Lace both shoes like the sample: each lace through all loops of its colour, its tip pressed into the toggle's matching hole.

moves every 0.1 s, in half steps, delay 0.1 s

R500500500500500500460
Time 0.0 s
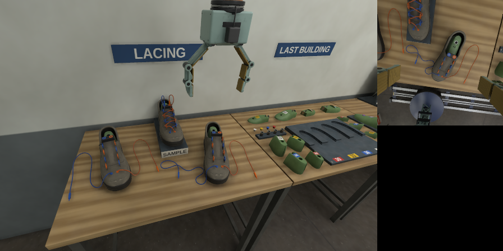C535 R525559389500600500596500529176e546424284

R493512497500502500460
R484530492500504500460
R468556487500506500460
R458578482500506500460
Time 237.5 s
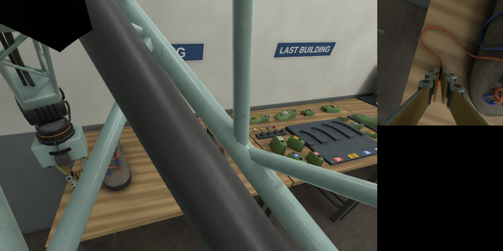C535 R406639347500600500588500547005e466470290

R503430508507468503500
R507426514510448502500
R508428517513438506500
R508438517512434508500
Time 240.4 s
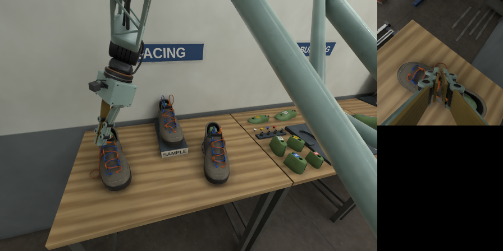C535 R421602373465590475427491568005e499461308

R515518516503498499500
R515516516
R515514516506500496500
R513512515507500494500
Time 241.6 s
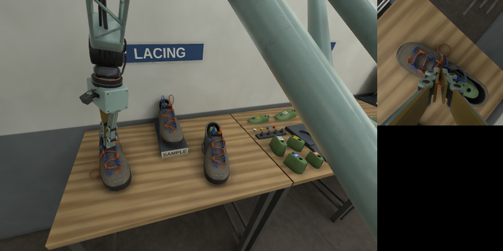C535 R425609377482598496424489565010e494457301

hold
hold
hold
R500496500500502500500
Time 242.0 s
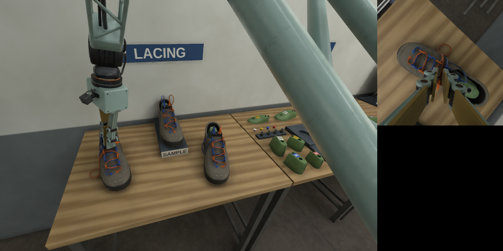C535 R425609377482598495425489565011e494457301

R500478500504516495500
R502462501508530493513
R514464509510538489500
R529484523510538487500
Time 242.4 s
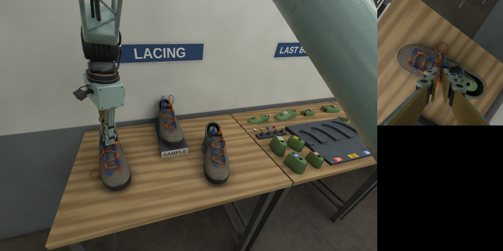C535 R426603378485599501434489575015e494454298

R536498531508536488500
R536504531507532490500
R523520522504522491500
R507534508
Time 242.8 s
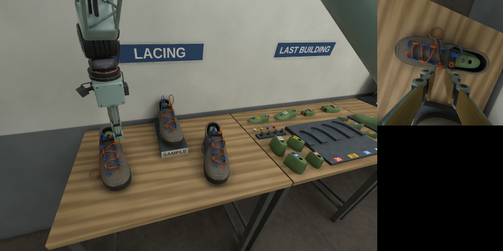C535 R433604384494599509456490589024e494453297

R498534499502502496500
R499528497
R497516496
R498506499
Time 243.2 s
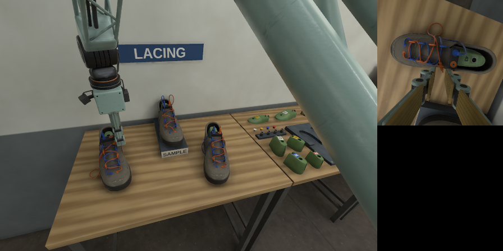C535 R433610384496599509456490589024e491456298

hold
hold
R500500500500500500476
hold
hold
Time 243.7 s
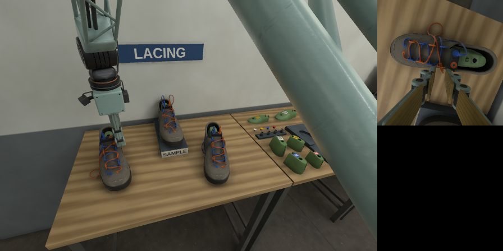C535 R433610384496599509456490589024e491456298

hold
hold
hold
R504500502
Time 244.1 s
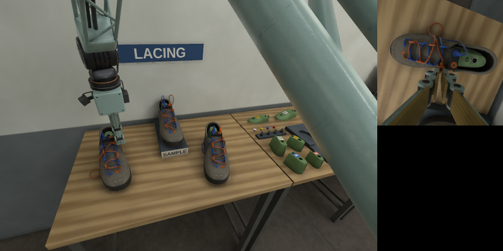C535 R433610384496599509456490589005e491456298

R520500509
R535496519
R546490524499502502500
R547480527497506501500
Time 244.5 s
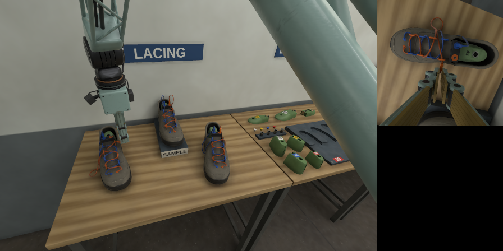C535 R438609386495599510456489589005e493455299

R540456528498516499500
R530428530497526496500
R522394533495538496500
R520374538495546497500
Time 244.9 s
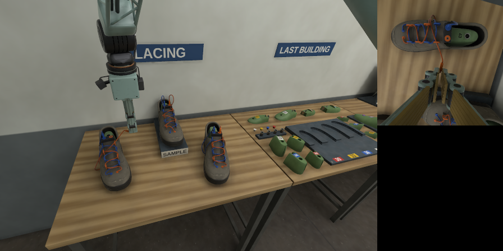C535 R446594394497600508474491596005e501451299

R519360540493550497500
R520354543493552497500
R520356543492552498500
R519364540494550499500
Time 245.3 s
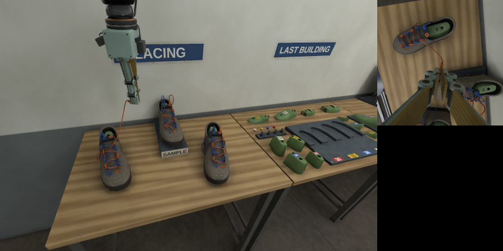C535 R450568401500600504506496600005e505448299

R515384534496544500500
R511408528496536500500
R509450518496530500500
R506494505498528499500
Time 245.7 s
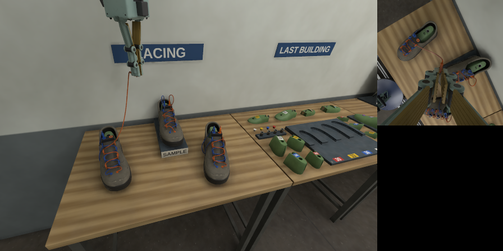C535 R453545408500600501536499593005e508450302

R502544492498528499500
R498580481500528500500
R496614476500532500500
R497632470502536501500
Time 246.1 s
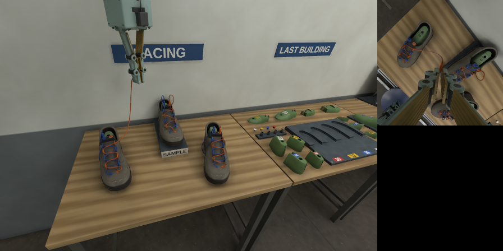C535 R453556406500600499554501584005e508451303

R498644468502540501500
R499646464502540501500
R498648466502542501500
R500648467500542500500
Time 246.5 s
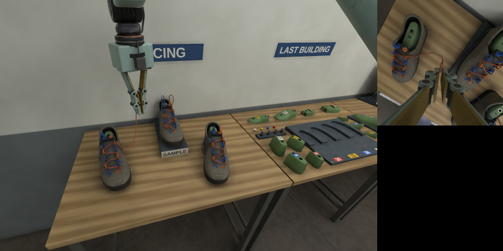C535 R453587399500600500577500564005e505453304

R500646467500540500500
R499644464502538501500
R501624461502534501500
R504600458502526501500
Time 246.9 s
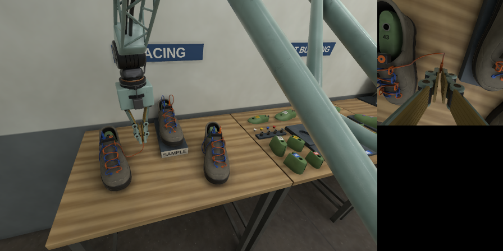C535 R453618391501600500592500539005e500462309

R509572453501516503500
R513554449499510502500
R515538445
R516532443498502499500
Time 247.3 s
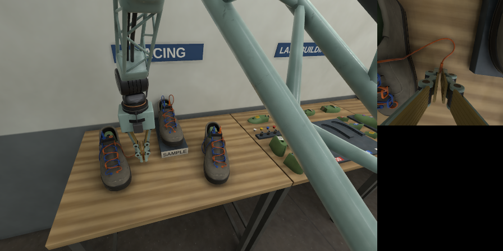C535 R455633381500600500596500528005e497465310

R514526447
R512520457498500499510
R507512477498500499508
hold
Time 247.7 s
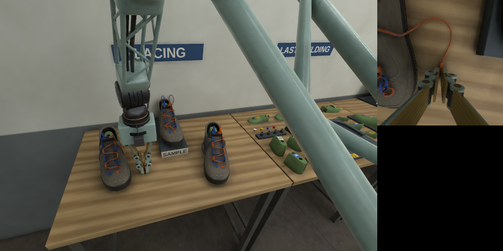C535 R458638371499600501596500527008e496461307

hold
R499498502498500499520
R497488507
R495480515
